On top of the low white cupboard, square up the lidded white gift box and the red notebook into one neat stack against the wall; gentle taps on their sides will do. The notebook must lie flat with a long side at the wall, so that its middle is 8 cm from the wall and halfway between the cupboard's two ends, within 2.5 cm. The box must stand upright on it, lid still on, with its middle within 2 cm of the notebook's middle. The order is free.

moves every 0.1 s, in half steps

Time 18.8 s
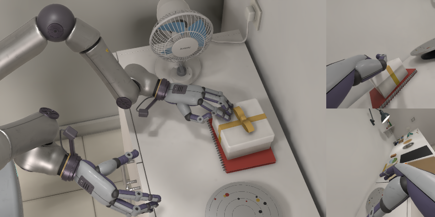C554 R486770401585536538538507408106t516488636i528615637m505616638r482616634 L529822475561577480424564514003t557404580i528385637m505385638r482384634

L442492455501474506500t499500500
L439498451500470508500
L443514449500470508500
L458536457502472509500
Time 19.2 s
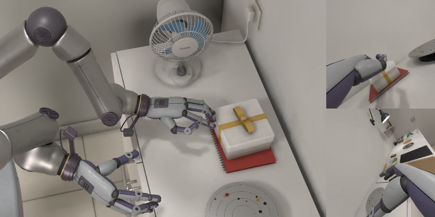C554 R486770401585536538538507408106t516488636i528615637m505616638r482616634 L516822465560580492420560498003t556404580i528385637m505384637r482384634

L476558460502472509500
L490572469500474508500t499500499
L500568482501482506500
L502558490501488504500t499500499
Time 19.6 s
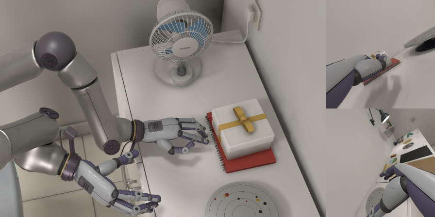C554 R486770401585536538538507408106t516488636i528615637m506616638r482616634 L513836459556583503419556483003t555404579i528385637m505384637r482384634

L504544493502492502500
L503530496t501500501
L502514498500498500500
L500504500t502500501
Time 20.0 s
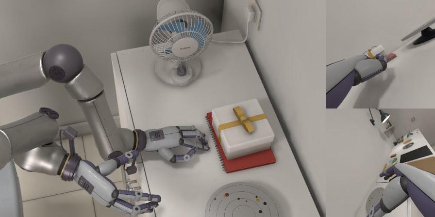C554 R486770401585536538538507408106t516488636i528615637m506616638r482616634 L514843459555583505419555480003t555404580i528385637m505384637r482384634

hold
hold
L514500503
L525502505
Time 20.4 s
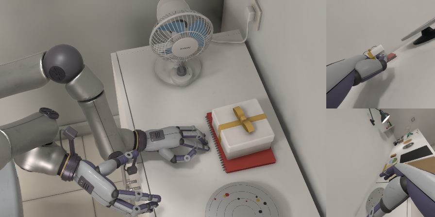C554 R486770401585536538538507408106t516488636i528615637m505616638r482616634 L515843459555583505419555480003t557404580i528385637m506384637r482384634

L538502506
L544500505
L550500506500498498500
L550500506
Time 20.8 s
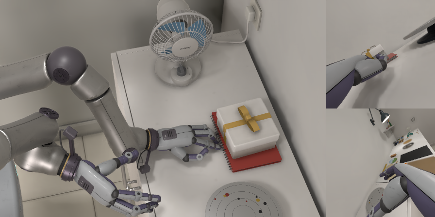C554 R486770401585536538538507408106t516488636i528615637m506616638r482616634 L524844460555583506419555480003t557404580i528385637m505385637r482384634

L548500506500498498500t499500500
L548500506
L542500505500500498500
L534500503
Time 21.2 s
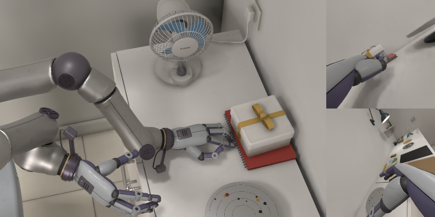C554 R486770401585536538538507408106t516488636i528615637m505616638r482616634 L534844461556583507420556479003t556404580i528385637m506385637r482384634

L528500504t499500500
L520500502
L510500502
L504500501t499500499
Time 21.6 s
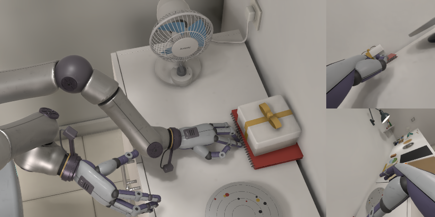C554 R486770401585536538538507408106t516488636i528615637m505616638r482616634 L538844461556582507420556479003t555404580i528386637m505385637r482384634

hold
hold
L502500500t501500501
L506500501t502500501
L510500502500498500500
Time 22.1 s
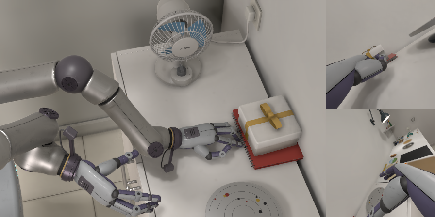C554 R486770401585536538538507408106t516488636i528615637m506616638r482616634 L539844462557582507420557479002t555404580i528387638m506386638r482384634

L500500500500500500500
Li500496499
Li500498499m500498500
hold
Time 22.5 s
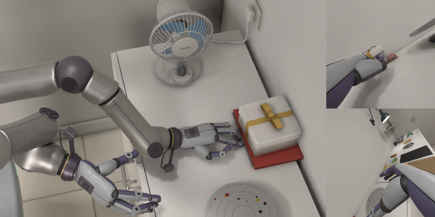C554 R486770401585536538538507408106t516488636i528615637m505616638r482616634 L539844461557582507420557479002t556404580i528386638m506385637r482384634

hold
hold
L498500500t502501502i500502501m500506501r500504501
L482490496t513521522i499515501m500517500r501512500
